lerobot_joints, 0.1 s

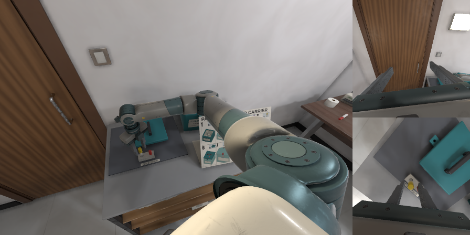R joints 63 36 -79 104 -113 90 52, 565 -168 921, 0 -1 -100, 24 -97 0, 46. L joints 40 76 36 121 -80 89 29, 436 473 1554, 89 -36 -27, -32 -93 20, 128. Torso joints 841. Base. Head -40 44. Camera 118 -51 1570, 55 -46 -70, -64 -77 0
{"right_j1.pos": 62.7, "right_j2.pos": 35.7, "right_j3.pos": -78.9, "right_j4.pos": 104.0, "right_j5.pos": -112.7, "right_j6.pos": 90.3, "right_j7.pos": 52.3, "right_grip.pos": 36, "left_j1.pos": 39.7, "left_j2.pos": 76.0, "left_j3.pos": 36.1, "left_j4.pos": 120.5, "left_j5.pos": -79.6, "left_j6.pos": 89.3, "left_j7.pos": 28.6, "left_grip.pos": 100, "t1.pos": 840.5, "forward.pos": 0.0, "left.pos": 0.0, "turn_left.pos": 0.0, "pan.pos": -39.7, "tilt.pos": 44.0}

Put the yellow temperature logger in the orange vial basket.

{"right_j1.pos": 62.8, "right_j2.pos": 35.6, "right_j3.pos": -78.9, "right_j4.pos": 103.9, "right_j5.pos": -112.6, "right_j6.pos": 90.3, "right_j7.pos": 52.3, "right_grip.pos": 5, "left_j1.pos": 39.7, "left_j2.pos": 76.0, "left_j3.pos": 36.1, "left_j4.pos": 120.5, "left_j5.pos": -79.6, "left_j6.pos": 89.3, "left_j7.pos": 28.6, "left_grip.pos": 100, "t1.pos": 840.5, "forward.pos": 0.0, "left.pos": 0.0, "turn_left.pos": 0.0, "pan.pos": -39.7, "tilt.pos": 44.0}
